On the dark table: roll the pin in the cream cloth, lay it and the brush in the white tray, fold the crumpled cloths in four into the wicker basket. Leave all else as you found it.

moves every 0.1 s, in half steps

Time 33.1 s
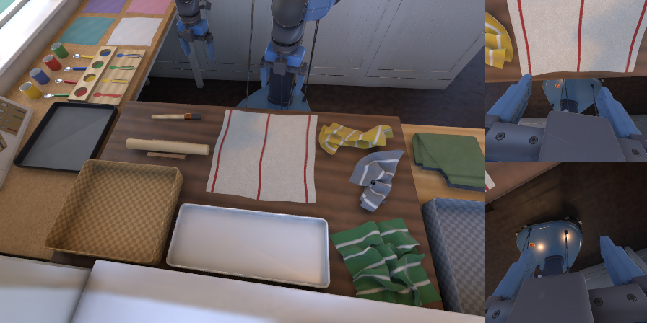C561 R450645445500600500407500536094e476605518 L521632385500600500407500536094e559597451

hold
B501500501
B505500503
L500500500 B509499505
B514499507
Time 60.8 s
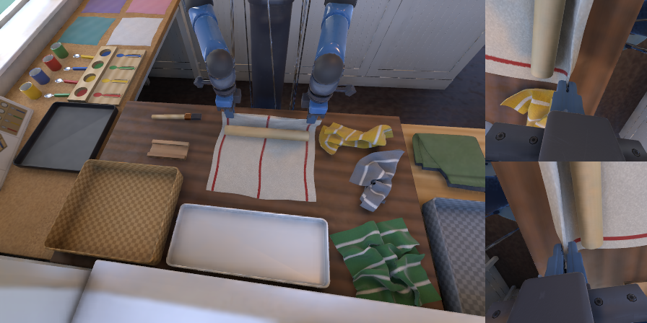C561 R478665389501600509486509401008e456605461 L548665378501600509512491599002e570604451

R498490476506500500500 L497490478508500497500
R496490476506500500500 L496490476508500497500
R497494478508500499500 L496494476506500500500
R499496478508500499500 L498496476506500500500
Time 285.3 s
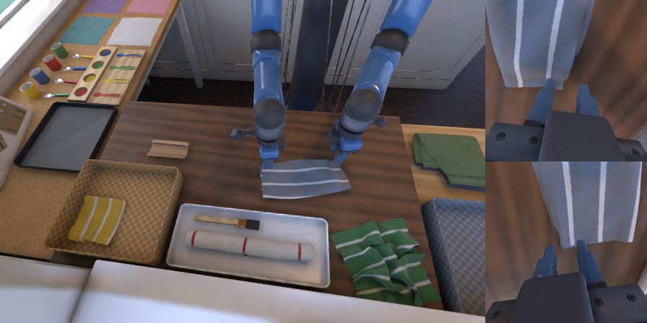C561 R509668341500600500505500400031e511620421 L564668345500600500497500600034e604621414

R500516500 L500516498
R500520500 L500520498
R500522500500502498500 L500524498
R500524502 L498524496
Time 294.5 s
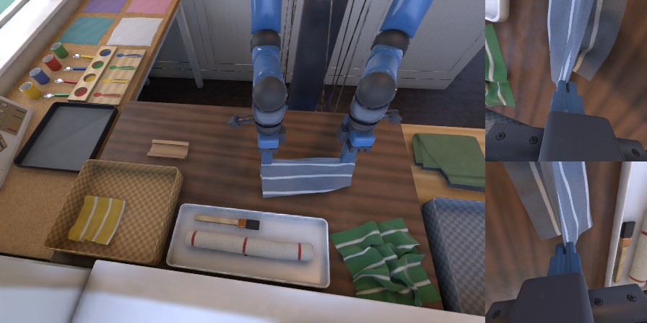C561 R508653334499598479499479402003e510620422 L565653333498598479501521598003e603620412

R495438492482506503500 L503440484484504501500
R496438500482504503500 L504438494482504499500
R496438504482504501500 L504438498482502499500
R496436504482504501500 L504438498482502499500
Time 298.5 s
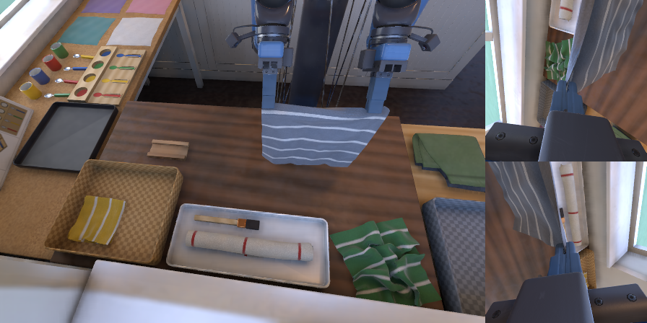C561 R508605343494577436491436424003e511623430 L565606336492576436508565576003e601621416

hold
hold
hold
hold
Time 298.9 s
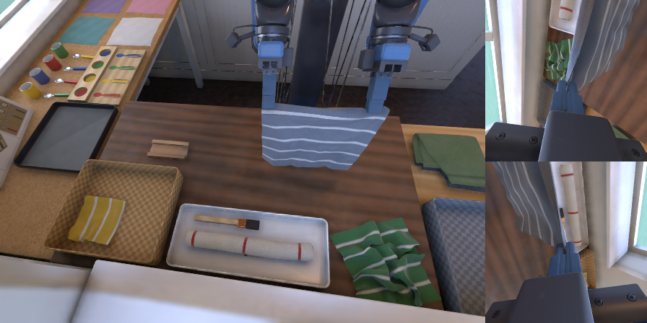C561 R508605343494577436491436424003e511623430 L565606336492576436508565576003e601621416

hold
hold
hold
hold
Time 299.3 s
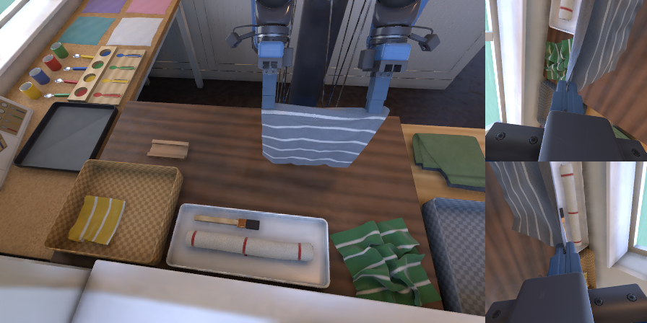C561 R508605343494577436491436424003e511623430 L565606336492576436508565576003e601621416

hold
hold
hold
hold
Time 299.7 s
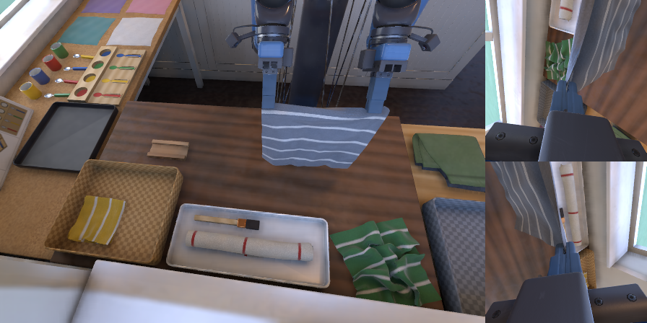C561 R508605343494577436491436424003e511623430 L565606336492576436508565576003e601621416

hold
hold
R498502504498502502500 L502502504
R499504508 L503504510498498498500
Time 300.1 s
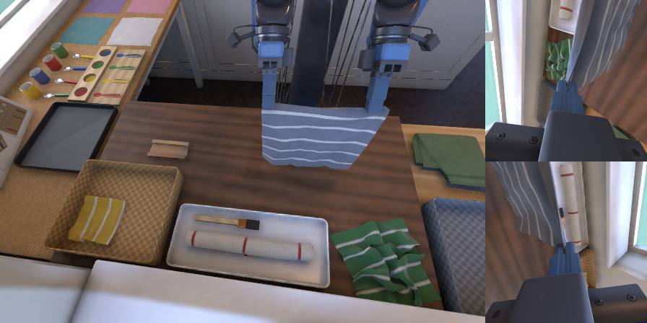C561 R508606343493576436491435424003e512623431 L565606337492576436508565576003e601621416

R501506514498500502500 L503506516
R501508520496500502500 L501506520496498498500
R503508522494502502500 L501508522496500498500
R503508522 L501508522496500500500
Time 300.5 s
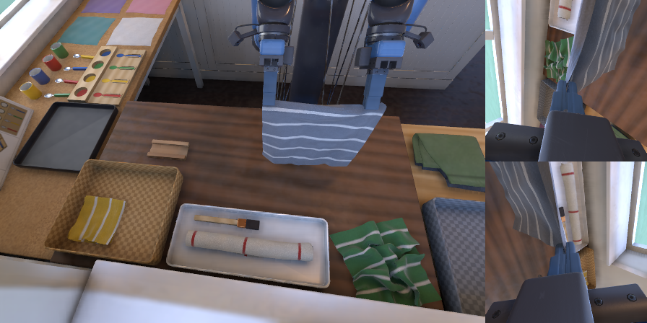C561 R509607347492574434492433426003e512624438 L565607341493575434509566574003e603622421

R503506516496500502500 L501506518496500500500
R503506510 L499504512
R502504506 L498504506
hold
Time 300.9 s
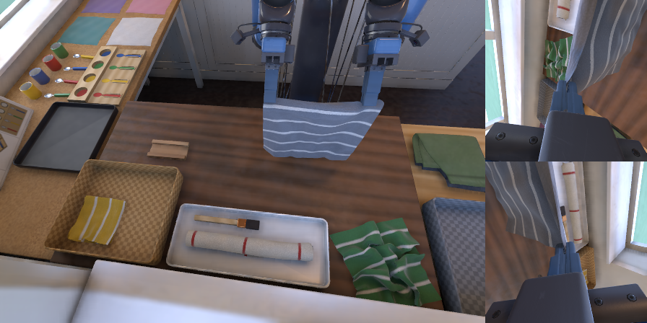C561 R510608350491573432492432427003e512625442 L565608344493573433508568573003e605623424

L500500500
hold
hold
hold
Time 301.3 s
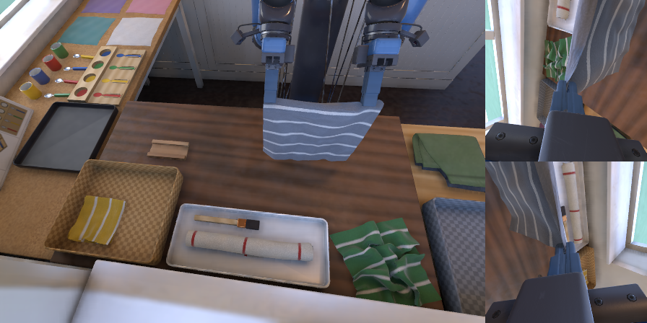C561 R510608350492573432492432427003e512625442 L565608343493574433509568573003e605623424

hold
hold
B499501500
B490501500
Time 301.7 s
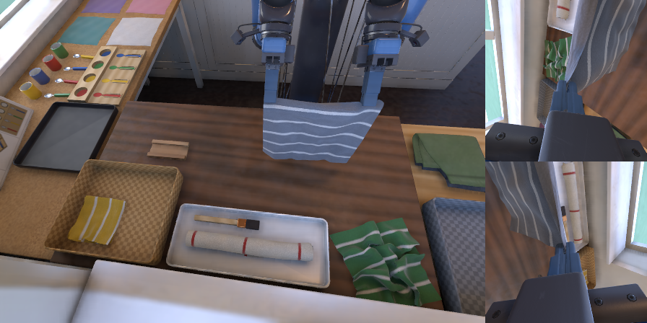C561 R510608350492573432492432427003e512625442 L565608344493574433509568573003e605623424

B475500500
L503496508498498500500 B461500500
B455500500
B457500500
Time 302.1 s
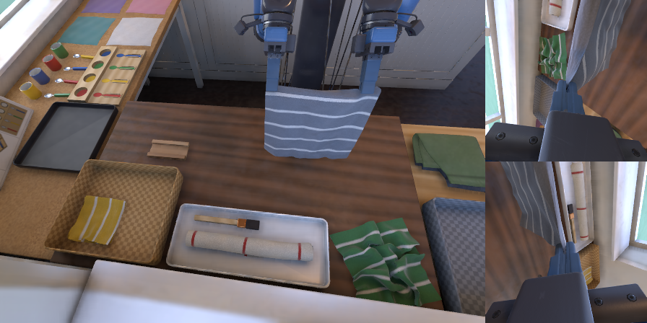C561 R512609363492573433492432427003e514625457 L568608357494574433508568573003e608623438

R500496506498500500500 B469500500
B486500500
hold
hold
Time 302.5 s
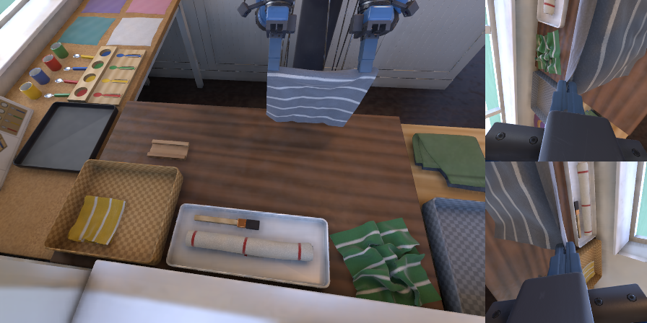C561 R513607374491572432492431428003e515625466 L569607369494573432508569572003e609623448

hold
hold
hold
L501494512
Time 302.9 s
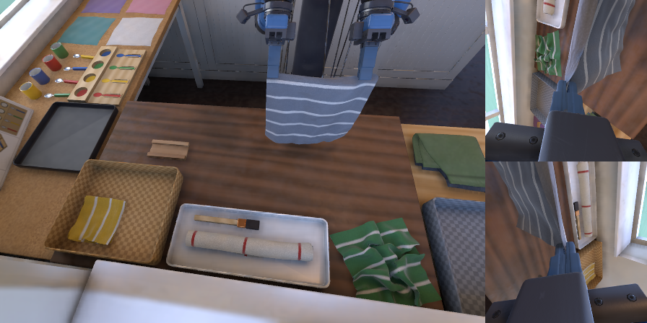C561 R513608372492573432492432427003e515625465 L569608366494573432508568573003e608623446

hold
hold
hold
hold
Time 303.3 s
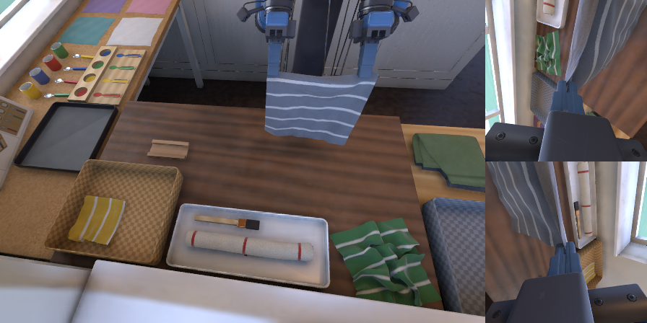C561 R513608372492573432492432427003e515625465 L569608366494573432508568573003e609623447

hold
hold
hold
hold
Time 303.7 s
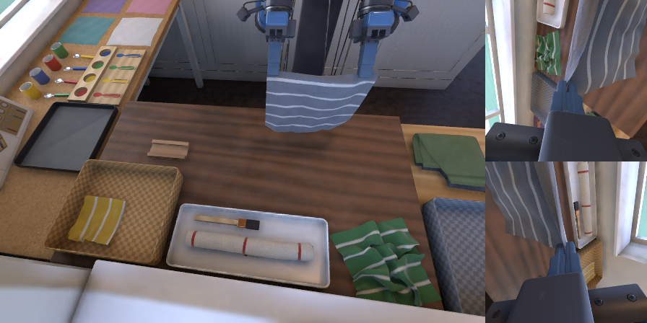C561 R513608373492573432492432428003e515625465 L569608367494573432508568573003e609623447

hold
hold
hold
hold
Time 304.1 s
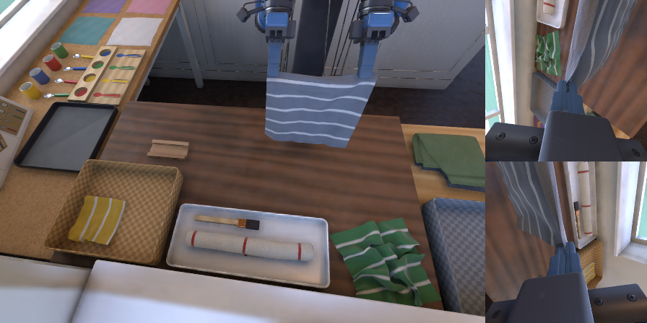C561 R513608372492573432492432427003e515625465 L569608366494573432508568573003e609623447

hold
hold
R500508504 L500508504
R499518508 L499518508
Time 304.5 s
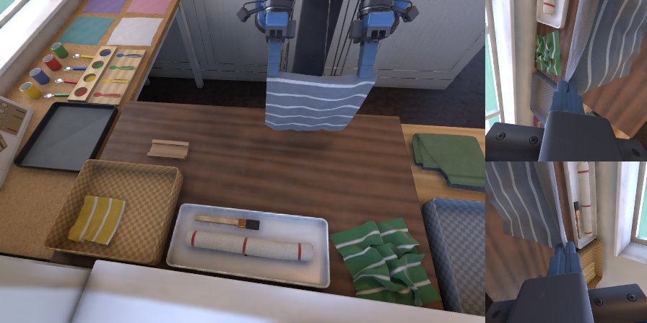C561 R513609372492573432492432427003e515625466 L569609367494573432508568573003e609624447

R498526506502500498500 L498528506500502502500
R498530498 L498532496502502502500
R497530482504500500500 L497530480504500500500
R496528466506500500500 L496526466504500500500
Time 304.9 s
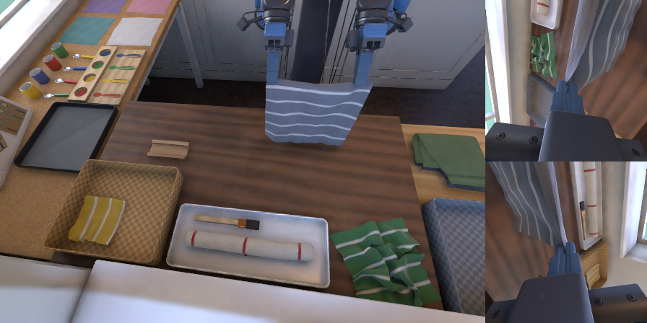C561 R512615372492574434492433426003e515625470 L568615366493574434508567574003e611624450

R495526456 L495526458506500500500
R495526458504500500500 L495526458506500500500
R495526462506500500500 L495524460504500500500
R496526464 L496526464504500500500
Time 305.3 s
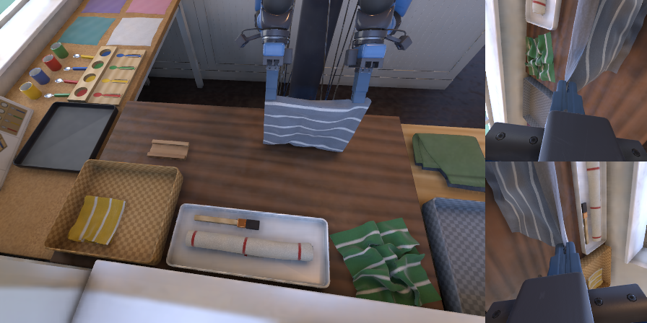C561 R511621362493577437491436423003e515625463 L567621356493577437508564577003e609623445

R496526464504500500500 L496526466504500500500
R496528464504500500500 L498528466504500500500
R496528464504500500500 L495528462504500500500
R496528464504500500500 L495530462504500500500
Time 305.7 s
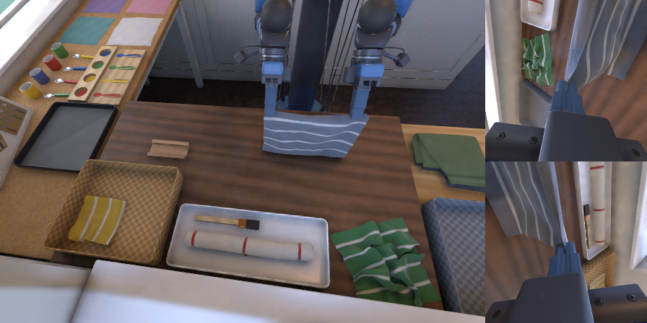C561 R510627354493579439491439421003e514624458 L566627348493579440508561579003e608622441

R496528464506500500500 L496528464504502500500
R496528464 L498528464504500500500
R498528464504500498500 L498528464504500500500
R498528464504500498500 L496528464504500500500
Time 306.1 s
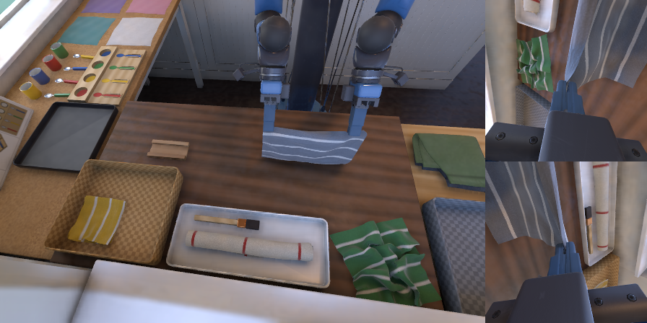C561 R509634346493581442491442419003e514622452 L565634340493581442509558581003e606620436

R496528464504500500500 L496530464504500500500
R496530464504500500500 L496528464504500500500
R496530466504500500500 L498530466504500500500
R496530466504500500500 L498530466504500500500
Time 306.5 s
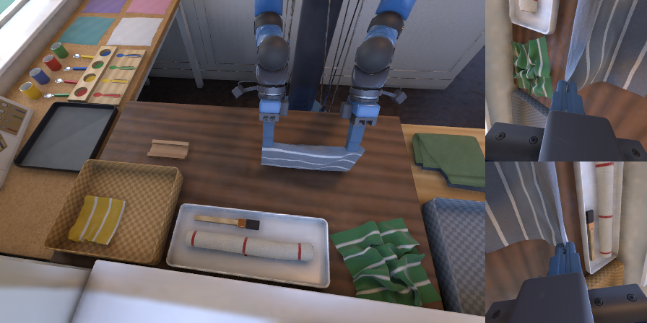C561 R508641338494583445491445417002e514620445 L564641332494583445509555583003e604618430

R496530466504500500500 L496530466504500500500
R496530466504500500500 L496528466504500500500
R496530466504500500500 L496530466504500498500
R496530464504500500500 L496530464504500498500
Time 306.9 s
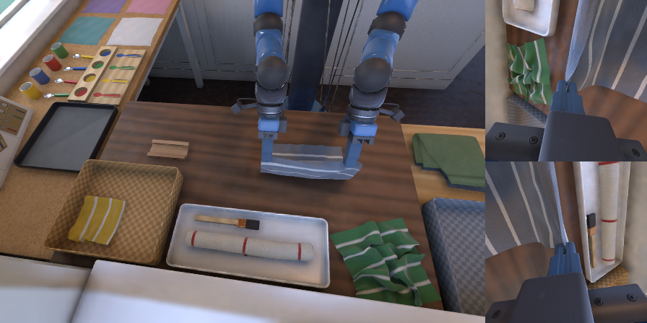C561 R508648331494585448491448415002e513618439 L563648324495585448509552585003e602615424

R496528464504500500500 L498530464504500500500
R498528466504500500500 L498530466504500500500
R498530466504500500500 L496530466504500500500
R496530466504500500500 L496528466504500500500
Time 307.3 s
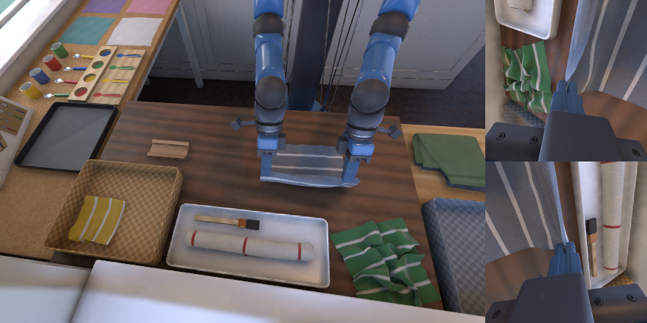C561 R507655323494587451490450414002e513614431 L562655316495587451510550586003e600611417

R496530466504500500500 L496528466504500500500
R496528466 L496528466
R498522474502500500500 L498524472502500500500
R499516482 L499516482
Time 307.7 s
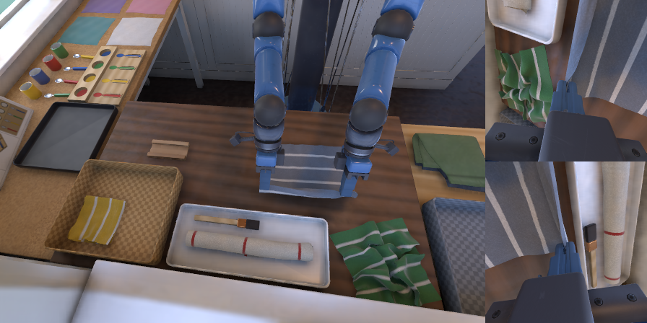C561 R506661315495588453490453412002e512609423 L562661309495588453510547588003e598605410

R499508492 L499506492
L500500498
hold
R500498500502500500500 L500498502502500500500
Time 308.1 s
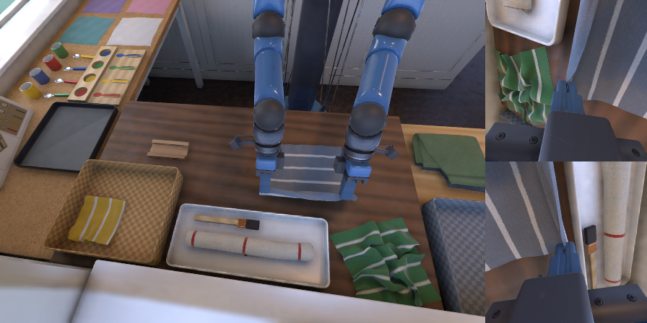C561 R506662314495588453490453412002e512608422 L562662308495588453510547588003e597604408

hold
R500500500
hold
hold
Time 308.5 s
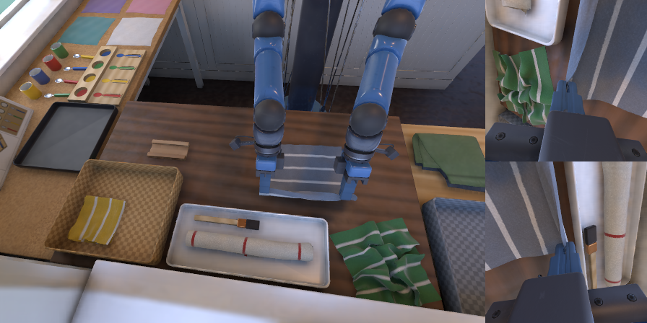C561 R506662314495589454490453412002e512608421 L561662308495589454510547588003e597604408

hold
L500500504
R500500502
hold
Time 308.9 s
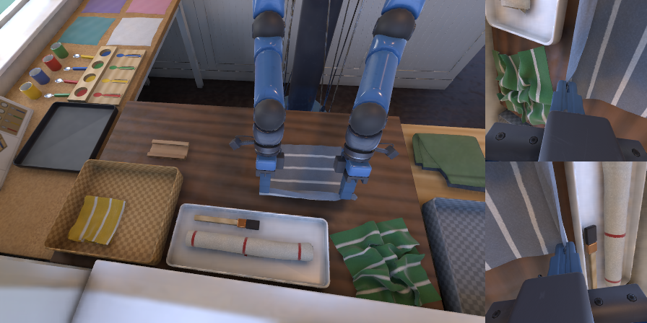C561 R506662314495588454490453412002e512608421 L562662308495588454510547588003e597604408

hold
L500498500
hold
R500496504 L500496504
R501494510498500500500 L501494510498500500500
R501490518496498500500 L501490520
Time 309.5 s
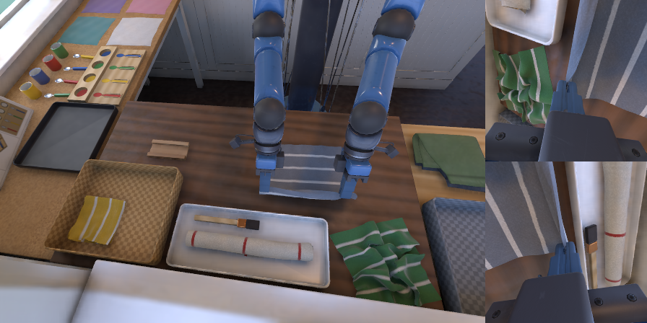C561 R506662315495588453490453412002e512609423 L562662309495588453510547588003e598605409

R504486524496498500500 L504486528496500502500
R504484528496498502500 L504484532496498502500
R504484530496498502500 L504484532496498502500
R504488530496498500500 L504488532496498500500
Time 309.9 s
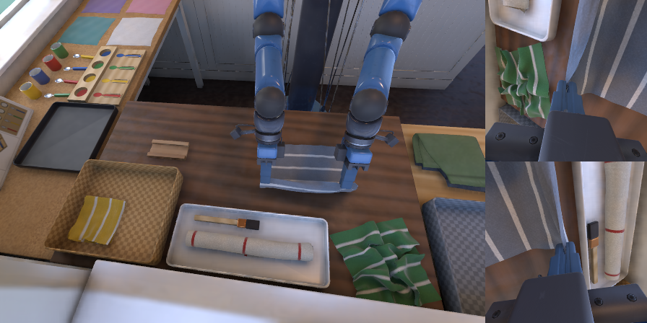C561 R506659321494587450492450414002e513613430 L562658316494587451508550586003e600611417

R504494530496500500500 L504494534496498500500
R504498532496500500500 L504498534496500502500
R504498532496498502500 L504498534496500502500
R504496532496498502500 L504498536496498500500
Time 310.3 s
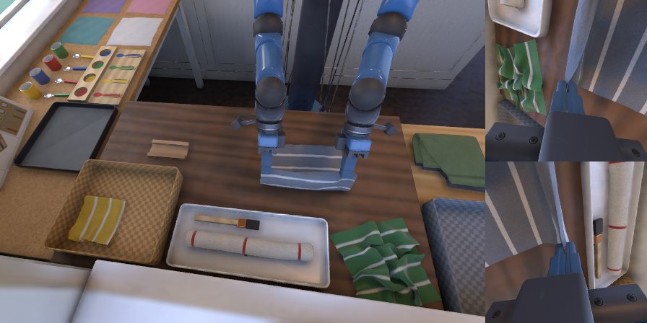C561 R507658328494585448493447415002e513617438 L563657323494585448507553585003e603616425

R504496532 L504498536496498500500
R504500532496500500500 L504500534496500500500
R504508532494500500500 L504506532496500500500
R504512532494500500500 L504512532494500502500
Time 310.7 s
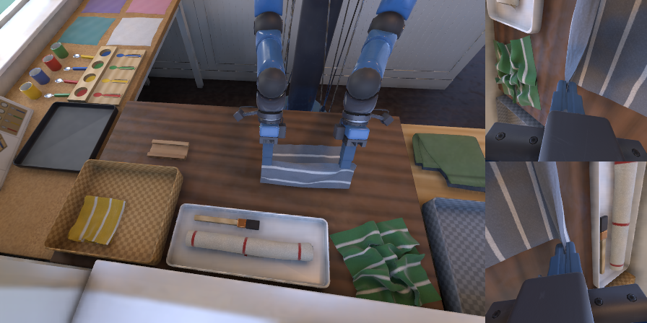C561 R508658335494583445494444417002e514621446 L564658330494583445506555583003e606619432

R504514530494500500500 L504514532494500502500
R502514530494500502500 L504516530494500500500
R502516530494500502500 L504516530494500500500
R504516530494500500500 L502516530494500500500
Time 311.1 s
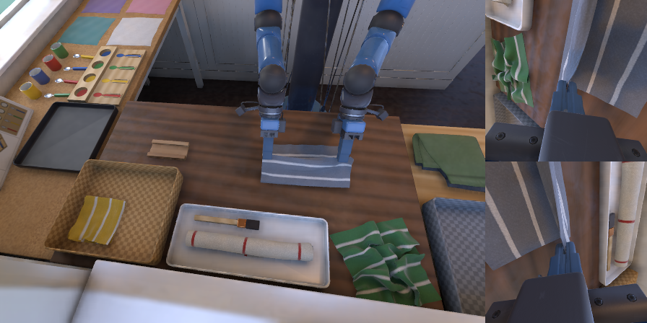C561 R509661342493580441495441420002e514623456 L565661337493581441506559580003e609622441

R504516530494500500500 L502516530494500500500
R504518530494500500500 L504518528494500500500
R504522526 L504522526496500500500
R504524524496500500500 L502524524496500500500
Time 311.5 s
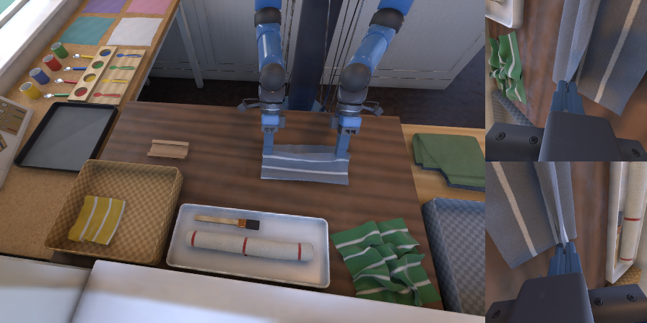C561 R510665348493578438495438422002e514625464 L566665343493578438506562578003e613624447

R502526524496500500500 L502526524496500500500
R501522520496498500500 L503524522
R501518516 L503516516498500500500
R501510510498500500500 L501510510498500500500
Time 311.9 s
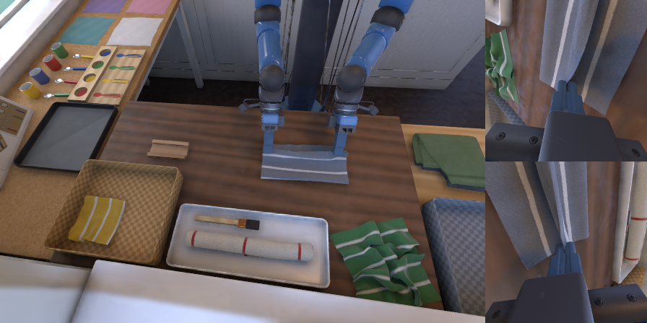C561 R510670352493577436495436423002e514625470 L566670348493577436505564577003e615625452

R500504506
L500500502
hold
L500500500
hold
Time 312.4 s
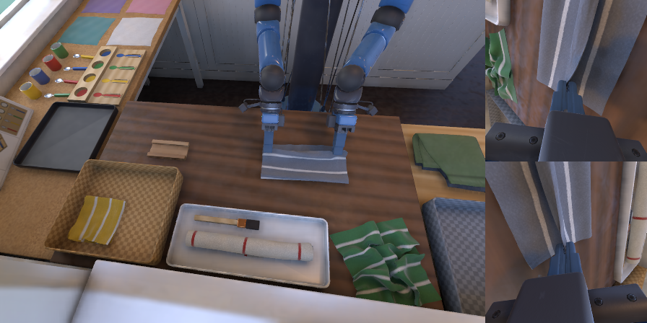C561 R510671353493576436495435424002e514625471 L566671349493577436505564576003e615625452

hold
L500500498
hold
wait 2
R500502502 L500502504
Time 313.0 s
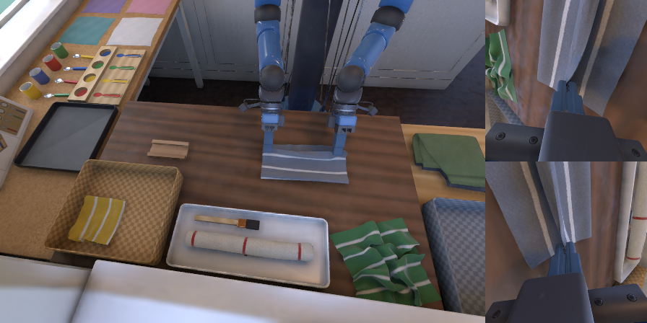C561 R510671353493576436495435424002e514625471 L566671348493577436505564576003e615625452

R500504504498500502500 L501504508498498502500
R502508506498498502500 L501506512
R503510510498498502500 L501508516496498502500
R501510510498498502500 L503510518496496502500
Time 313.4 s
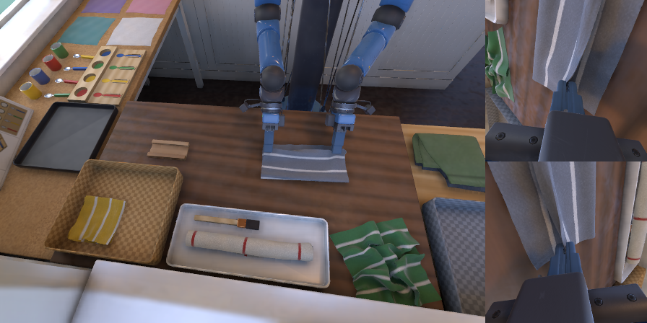C561 R511673354493575435497434425002e514625472 L566673351492575434503566575003e617625454

R501510510498498502500 L503510518
R501508508498498502500 L501508514498498502500
R502506506 L501506510
hold
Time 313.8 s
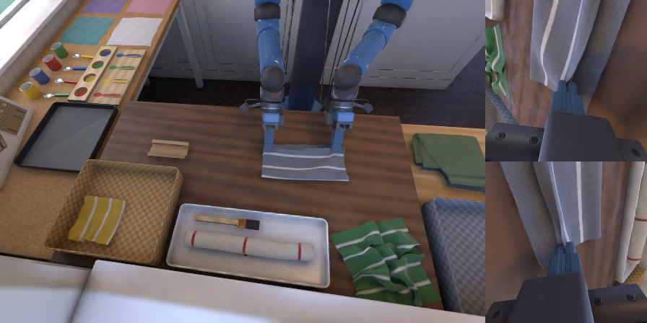C561 R511674356493575434499434425002e514625474 L567674354493574434501567575003e618625457

hold
hold
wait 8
R500500500498500500510 L500500500500500500510
R498500502498500500518 L500500502500498500518
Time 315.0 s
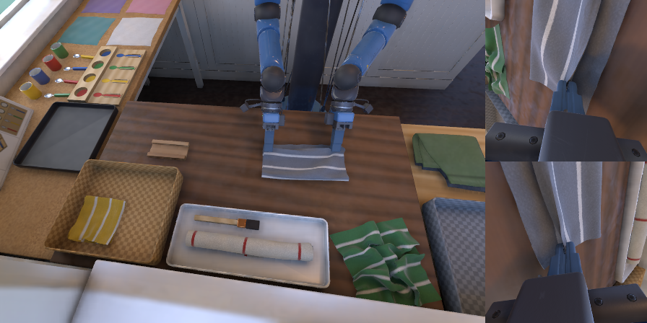C561 R511675356493574433499433426002e514625475 L567674354493574434501567575003e618625457

R499498512 L501498510
R499494520 L503496518
R500496524 L504496524
R500498524 L504498526
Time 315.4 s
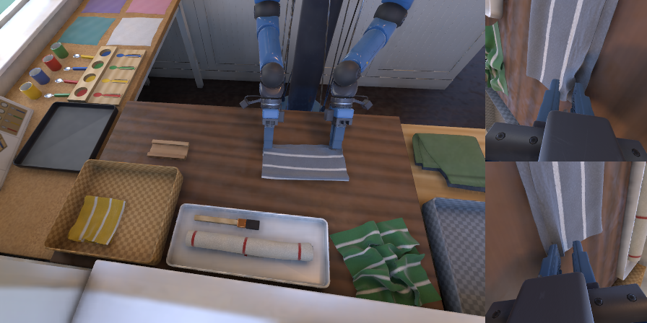C561 R511674360493574433499433426021e514625479 L567674358493574434501567575021e620625459

R498498524 L504498524
R498498524 L504500524
R498500524 L504500524
R497498522 L504498524
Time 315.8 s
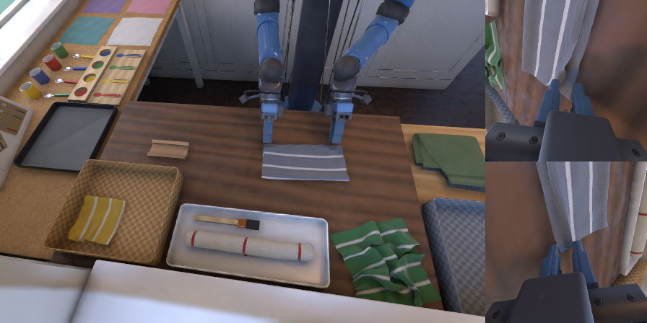C561 R510674366493574433499433426020e514625484 L568674363493574434501567575021e623625463

R497498522502500500503 L504496524500502500503
R499492518 L503492518502500500500
R497486514506500500500 L505488512506500500500
R497480508508500499505 L505482508508500499505
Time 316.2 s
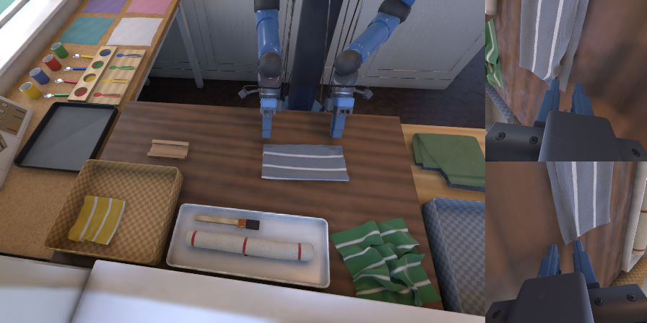C561 R509671369493576436498435424026e515625487 L569672367493576436501565576022e625625465

R496478502510500499500 L506478504510500499500
R496478502510500499500 L504476502510500499500
R494478504510500499500 L504476504510500497500
R494478506510500499504 L504478506510500497504
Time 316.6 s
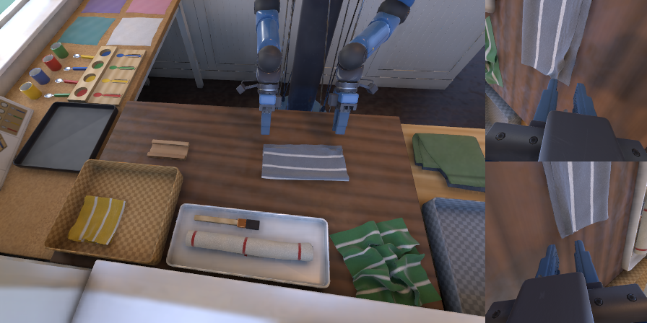C561 R508667370493581441498441419030e515625485 L570666368494581442502559581030e624625464

R496476504510500499500 L504478506508500499500
R496478504508500499500 L504478506508500499500
R496482504506500500500 L504480504508500499500
R498486504506500500500 L504486502506500500500
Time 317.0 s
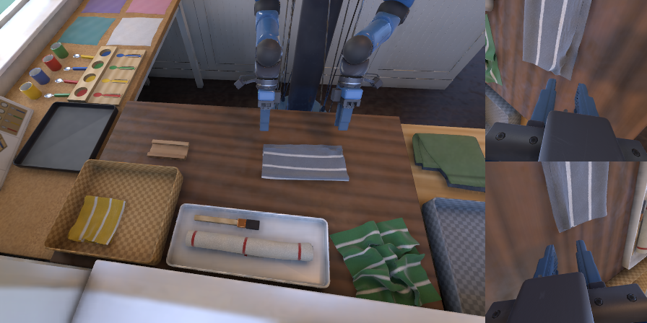C561 R508662371494584446498446416029e515625482 L571662369494584446502554584030e623625463

hold
hold
hold
R500500496502506498503 L497502492506500500497
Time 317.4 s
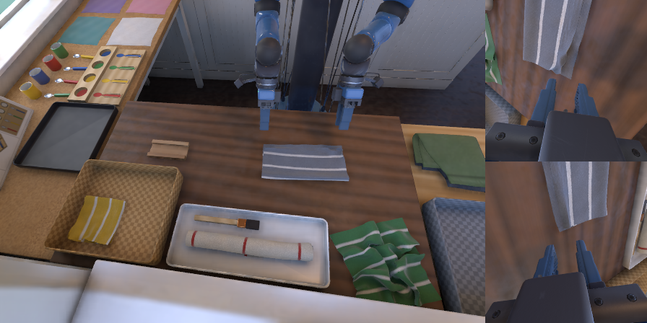C561 R508662371494585447497447415029e515625481 L571662369494585447502553585030e622625463

R501500492506514494509 L497506480514500497500
R501500488507522489500 L496508468520502497500
R503502486509526487515 L495510460524504496492
R505504484511528487500 L495510456528502496500
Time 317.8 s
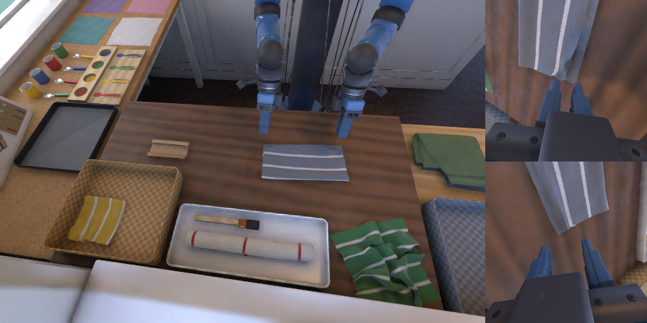C561 R508662369492588454479453414045e514625475 L570664361496592462505539592018e616625452

R505502484511530487505 L493510458528502496492
R503500486511530487500 L493510458528502496500
R503500488511528485506 L495510460528502496497
R505500486511528485500 L497516462526502496500
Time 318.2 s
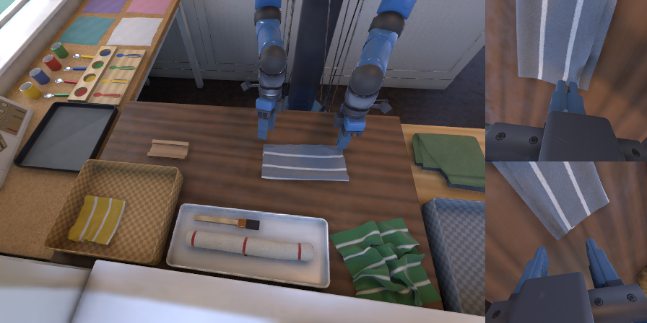C561 R509662365492593463455464418055e514625466 L569667352498598482507518598004e607620435

R505502486511530487506 L496524466526500496500
R507500485511530487500 L496528470526500498500
R505500486511528487505 L498530476522500499500
R505500486511528487500 L499534492512500499500
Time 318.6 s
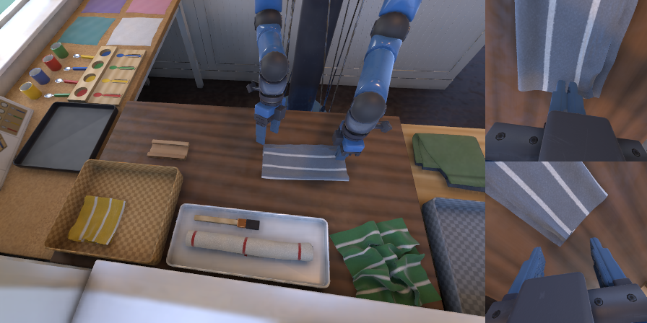C561 R510663362494596473435476428066e514624457 L568673346500600500507500600004e602613420

R507500485511530485504 L501536510
R507500485509530487500 L503526522
R505500488509530491500 L503512522
R505498488510532493500 L503502514
